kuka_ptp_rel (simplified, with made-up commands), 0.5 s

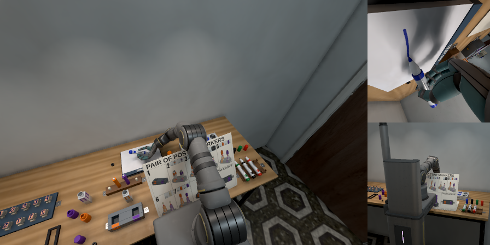R joints 8 69 10 72 61 71 114, 551 188 63, 49 86 -14, -79 37 -48, 15, tips 12 26 104, 20 52 105, 6 54 105. Torso joints 586. Base. Camera 16 128 763, 67 -27 -69, -38 -93 0

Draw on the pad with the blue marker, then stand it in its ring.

PTP_REL {A1 -1.23, A2 -4.90, A3 1.07, A4 3.17, A5 0.67, A6 -1.13, A7 2.38}
GRIP(0.2)
